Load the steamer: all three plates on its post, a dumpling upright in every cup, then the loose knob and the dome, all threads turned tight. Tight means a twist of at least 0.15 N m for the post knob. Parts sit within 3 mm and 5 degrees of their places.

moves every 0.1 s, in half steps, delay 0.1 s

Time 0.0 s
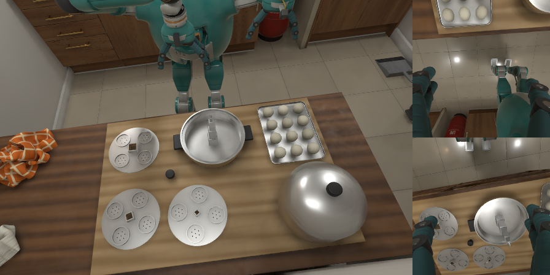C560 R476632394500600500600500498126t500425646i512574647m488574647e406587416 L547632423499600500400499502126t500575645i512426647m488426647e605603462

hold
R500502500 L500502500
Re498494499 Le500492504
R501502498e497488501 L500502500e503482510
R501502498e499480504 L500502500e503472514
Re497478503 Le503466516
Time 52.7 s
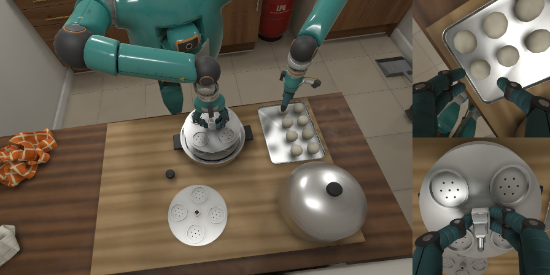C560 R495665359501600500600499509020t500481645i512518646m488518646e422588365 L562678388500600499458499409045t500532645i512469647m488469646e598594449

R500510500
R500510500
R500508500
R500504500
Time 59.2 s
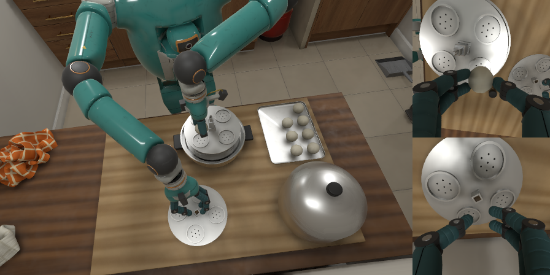C560 R480678294522594473595486529022t500480645i512519647m488519646e415609361 L486651348500600500524500403030t500525645i512477647m488477646e541586398

L498516499
hold
hold
hold
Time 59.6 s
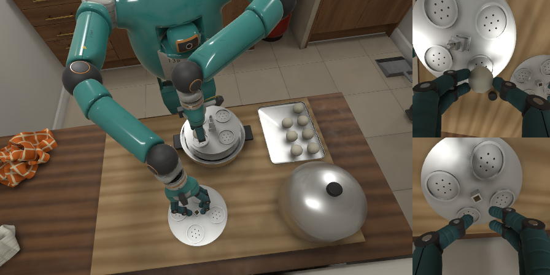C560 R480678294522594473595486530022t500480645i512519647m488519646e415609361 L484656348500600500526500404030t500525645i512477647m488477646e540588397

L501512503499500502500
L501524503
L501534503
L500538500m500501500
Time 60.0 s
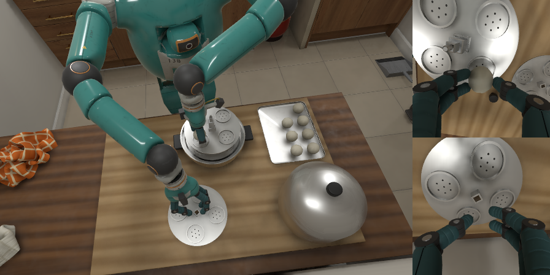C560 R480678294522594473595486529022t500480645i512519647m488519646e415609361 L485660348500600500526500404030t500525645i512477647m488477646e540589397

L500532500t500499500i500501500
L500520500t500501500i500499500m500499500
Lt500502500i500498500m500498500
Lt500503500i500497500m500497500
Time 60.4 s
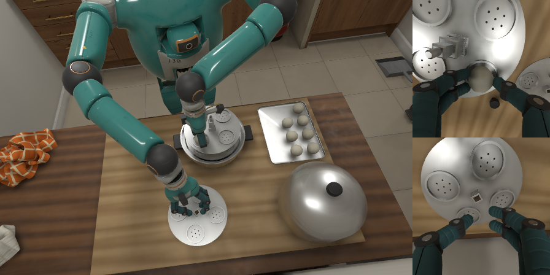C560 R480678294522594473595486529022t500480645i512519647m488519646e415609361 L485665348500600500526500404032t500525646i512476647m488476646e541592396

Lm500497500
L500500500i500498500
L500498500t500503500i500496500m500496500
L500488500t500504500i500495500m500496500
L500472500t500504500m500496500
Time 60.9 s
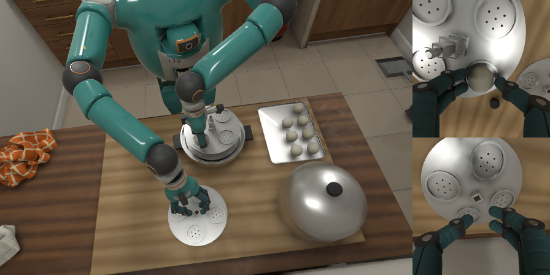C560 R480678294522594473595486529022t500480645i512519647m488519646e415609361 L485665348500600500526500404039t500529646i512472647m488472646e541593396

L502450501498498499500
L506430502
L522420510500494500500
L545424517500492500500
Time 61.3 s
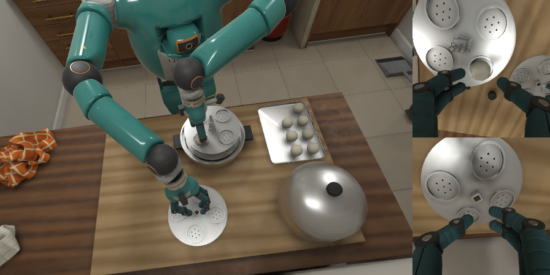C560 R480678294522594473595486530022t500480645i512519647m488519646e415609361 L486653348500600499528499404045t500532646i512469647m488469646e541587397

L572446524500490500500
L591472531502490501500e576474543
L600490535502490501500
L600496535500490500500
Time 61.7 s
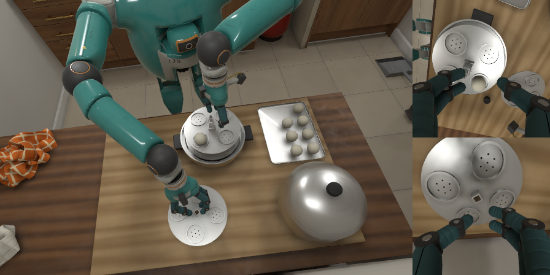C560 R480678294522594474595486529022t500480645i512519647m488519646e415609361 L502643354499600499535499406046t500532646i512469647m488469646e554580405

L600502535501490498500
L600502535501490498500
L600504535500490500500
L598510534502490501500
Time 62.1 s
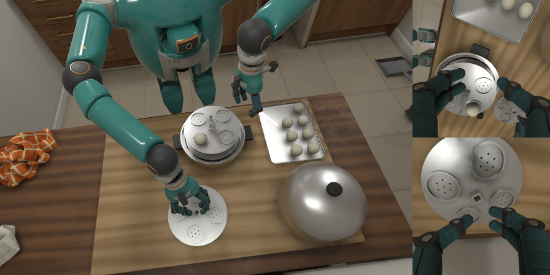C560 R480678294522594473595486530022t500480645i512519647m488519646e415609361 L524643361500600498542498409046t500532646i512469647m488469646e571579417

L594526533503490499500
L589542531501488498500e545514551
L579560527500490500500
L570572524500490500500
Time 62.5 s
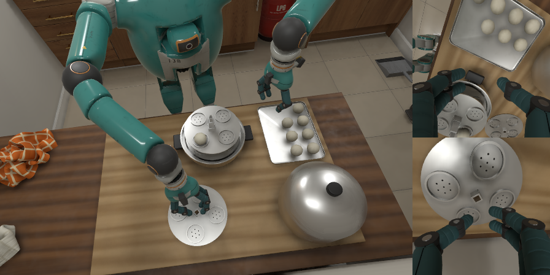C560 R480678294522594474595486529022t500480645i512519647m488519646e415609361 L544650368500600499549499413046t500532646i512469647m488469646e584582429

L566580522500490500500
L563580521500490500500
L555578518500492500500
L544572514500494500500
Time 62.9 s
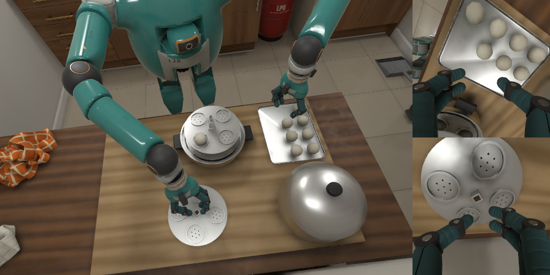C560 R480678294522594473595486529022t500480645i512519647m488519646e415609361 L559667372499600499555499417046t500532646i512469647m488469646e591589436

L529554509500494500500
L514534503
L504516501
hold
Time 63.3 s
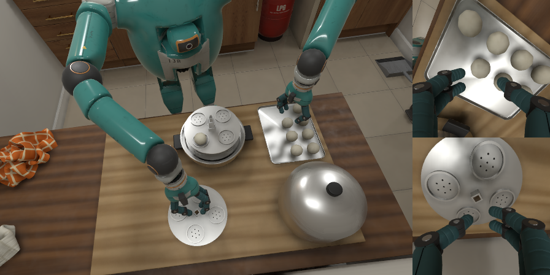C560 R480678294522594473595486529022t500480645i512519647m488519646e415609361 L564678374499600499558499419046t500532646i512469647m488469646e594594438

hold
hold
L500512500e498500495
L500526500501500498500e495502490
L500540500
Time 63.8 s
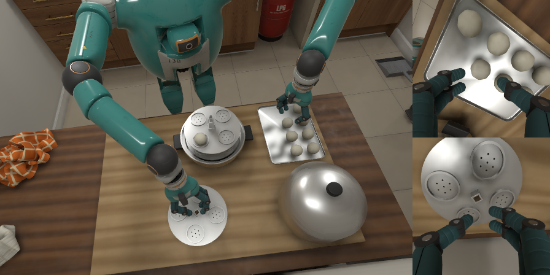C560 R480678294522594473595486529022t500480645i512519647m488519646e415609361 L564679374500600499558499419046t500532646i512469647m488469646e594594438

L500546500t500496500i500505500m500504500
L500540500t500495500m500505500
L501522498t500495500i500505500
L498510499t500495500i500505500m500505500
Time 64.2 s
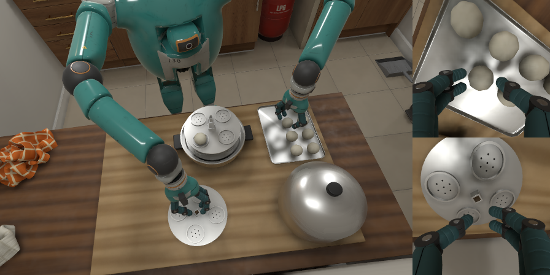C560 R481678294522594474595486530022t500480645i512519647m488519646e416609361 L564688374500600499558499419040t500529646i512472647m488472646e593598435

Lt500495500i500505500m500505500
Lt500495500i500505500m500505500
Lt500499500i500501500m500501500
Lt500496499i500503499m500502500
hold
L500498500t500495499i500504499m500503499
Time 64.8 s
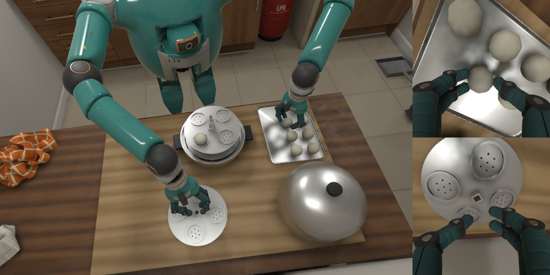C560 R480678294522594473595486529022t500480645i512519647m488519646e416609361 L564689374500600499558499419032t500525646i512476647m488476647e593598435

L500490500
L500476500
L492456499
L482440498
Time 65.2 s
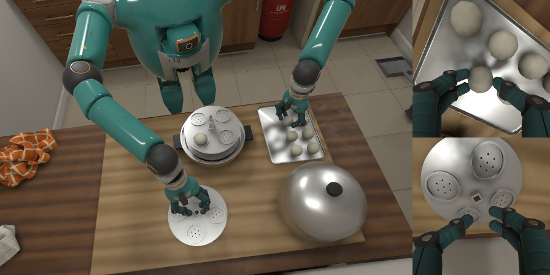C560 R481678294522594473595486530022t500480645i512519647m488519646e416609361 L564685374500600499558499419031t500525646i512476647m488476647e593597436

L459434496
L437434496
L423442495e477468475
L419448495e471466468
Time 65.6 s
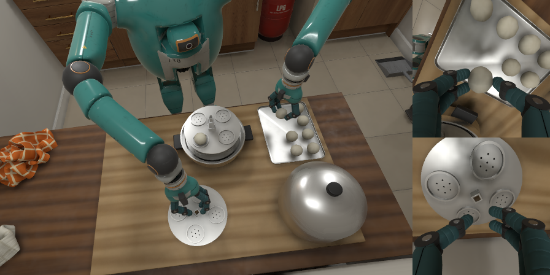C560 R480678294522594473595486529022t500480645i512519647m488519646e416609361 L551670373500600499558499419031t500524646i512476647m488477646e590590434

L415450494
L415452494
L412460495
L408466494
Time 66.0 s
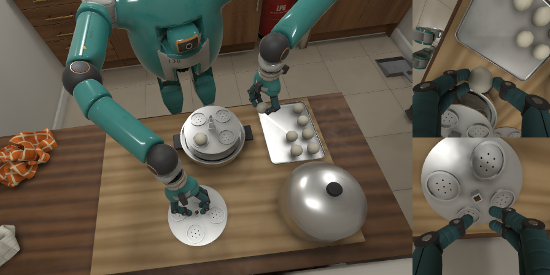C560 R480678294522594473595486529022t500480645i512519647m488519646e415609361 L535661372501600499558499419030t500524646i512476647m488477646e585585428

L407476493
L407484493499502502500
L413494493e446488455
L423498495
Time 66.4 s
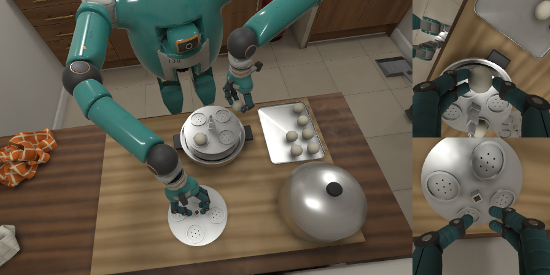C560 R480678294522594473595486529022t500480645i512519647m488519646e415609361 L512656371500600499557499418030t500524646i512476647m488477646e571581415

L446500497
L465498498
hold
L496500499
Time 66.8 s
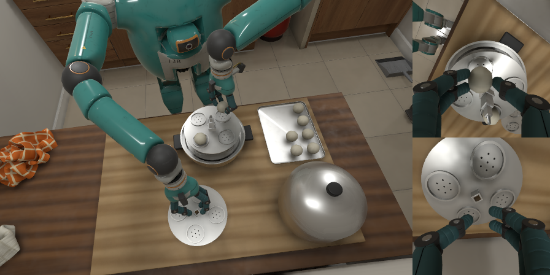C560 R480678294522594473595486529022t500480645i512519647m488519646e415609361 L504656371500600499557499418030t500524646i512477647m488477646e566581411

hold
hold
L500510500
L500524500
L500536500502500501500
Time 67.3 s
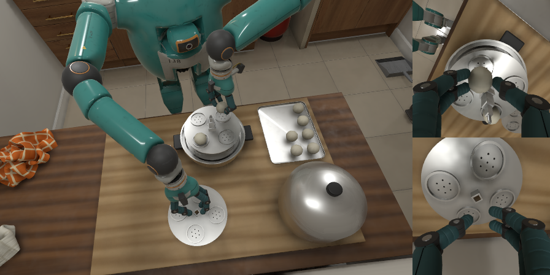C560 R480678294522594473595486529022t500480645i512519647m488519646e415609361 L504657371500600499557499418030t500524646i512477647m488477646e565581411

L502542501t500497499i500502499
L502534501t500499500i500501500m500501500
L500520500t500501500i500499500m500499500
L500508500t500502500i500498500m500498500
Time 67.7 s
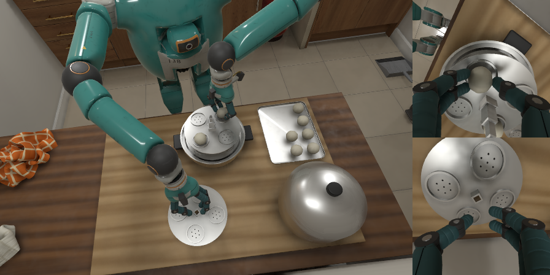C560 R481678294522594474595486529022t500480645i512519647m488519646e415609361 L504665371500600500557500418031t500524646i512476647m488476647e565586409

Lt500503500i500496500m500496500
Lt500503500i500497500m500497500
Lm500499500
L500498500t500504500i500497500m500497500
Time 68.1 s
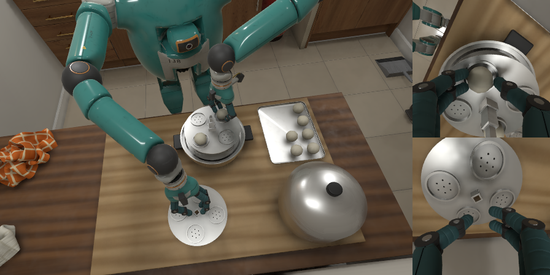C560 R480678294522594473595486529022t500480645i512519647m488519646e415609361 L504666371500600500557500418037t500527646i512473647m488473647e565586408

L500486500t500505500i500496500m500496500
L500472500
L507460498
L520454497
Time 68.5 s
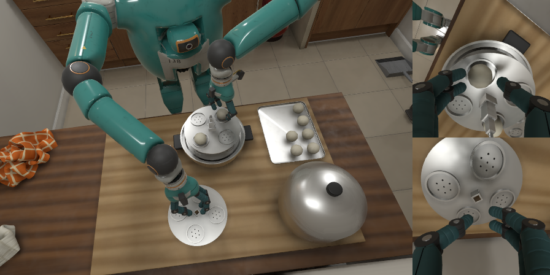C560 R480678294522594473595486529022t500480645i512519647m488519646e415609361 L504661371500600500557500418045t500532646i512470647m488470647e565585409

L550462493
L580476487
L598490483e548500543
L604498483
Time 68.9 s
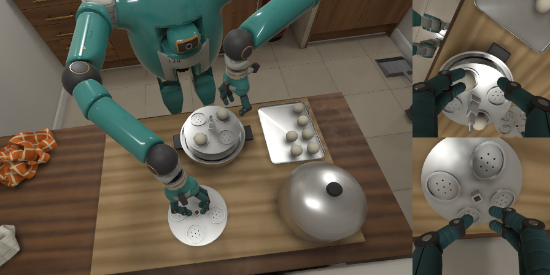C560 R480678294522594473595486529022t500480645i512519647m488519646e415609361 L517654369499600500557500418046t500533646i512469647m488469647e572582415

L607502482
L607506482
L604518483499500497500
L600534484
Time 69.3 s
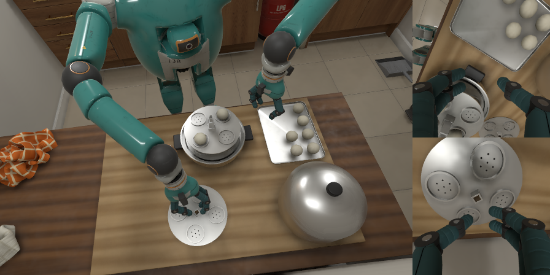C560 R480678294522594473595486529022t500480645i512519647m488519646e415609361 L543656364500600499557500418046t500533646i512469647m488469647e583586426

L591552485
L580564485
L568572489e510530502
L555570490
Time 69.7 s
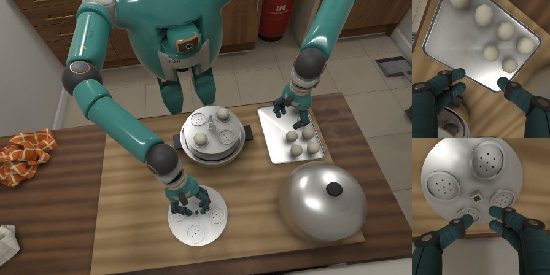C560 R480678294522594473595486529022t500480645i512519647m488519646e415609361 L559667361500600499557500418046t500533646i512469647m488469647e587591428

L534554494
L516538497
L505516498
hold
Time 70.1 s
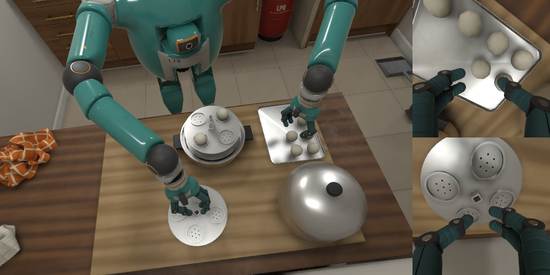C560 R481678294522594473595486530022t500480645i512519647m488519646e416609361 L565678359500600499557499418046t500533646i512469647m488469647e588597427

hold
L499512502
L499526502
L497540501
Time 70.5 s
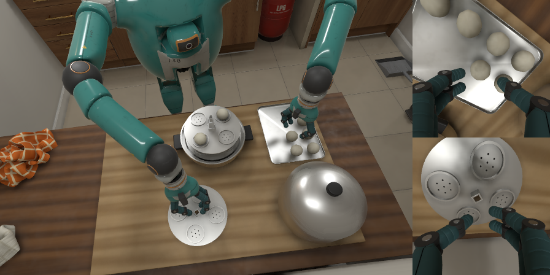C560 R480678294522594473595486529022t500480645i512519647m488519646e416609361 L565679359500600499557499418046t500533646i512469647m488469647e588597427

L498546499t500495500i500505500m500504500
L500538500t500494500i500506500m500505500
L500524500t500494500m500505500
L500510500t500494500i500506500m500505500
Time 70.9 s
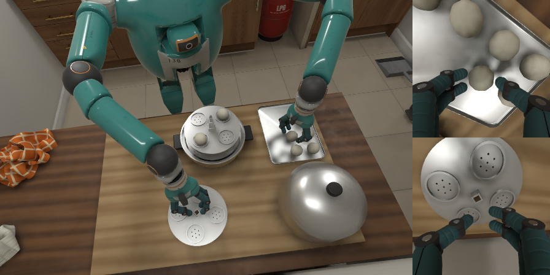C560 R481678294522594474595486529022t500480645i512519647m488519646e416609361 L565688359500600499557499418038t500528646i512473647m488473647e588601426

L500504500t500494500i500506500m500505500
Lt500499500i500501500m500505500
Lt500497499i500503499m500501500
Lt500495498m500502499
Lt500494498i500504499m500502499
L500498500m500503499
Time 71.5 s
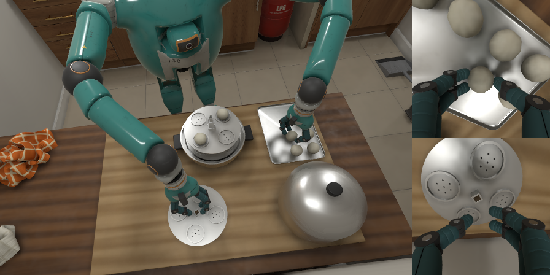C560 R480678294522594473595486529022t500480645i512519647m488519646e416609361 L565689359500600499557499418032t500525646i512476647m488476647e588602425

L500488500i500504499
L497470501
L488446504
L473428509502502501500
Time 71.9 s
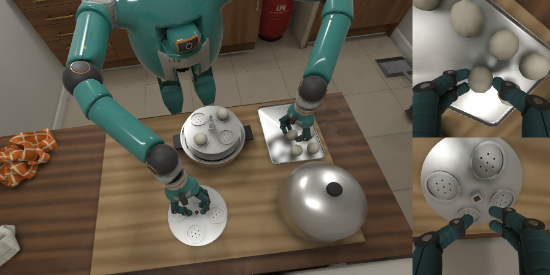C560 R481678294522594473595486529022t500480645i512519647m488519646e416609361 L565686359500600499557499418031t500524645i512476647m488476647e588601426

L451424518502506501500
L431428526500510500500e493452508
L421432528500510500500e490458503
L419436530500510500500e489466500
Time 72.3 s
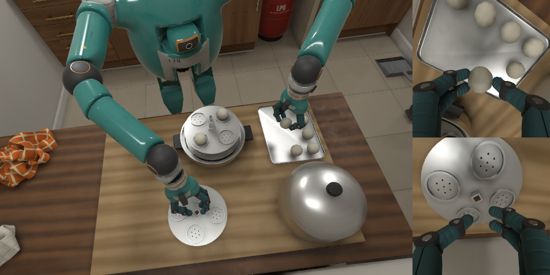C560 R481678294522594474595486529022t500480645i512519647m488519646e416609361 L555670363500600499554499416030t500524645i512476647m488476647e587592428

L416438531500510500500e484464496
L416438531502510501500
L416440531502510501500
L412442529501512503500
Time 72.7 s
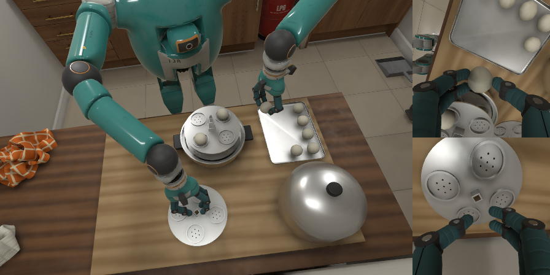C560 R480678294522594473595486529022t500480645i512519647m488519646e415609361 L537656371500600499547499412030t500524645i512476647m488476647e584584428

L407452525502512501500
L402464522500510500500
L397480513500510500500e446476456
L395498502501512503500e433486445
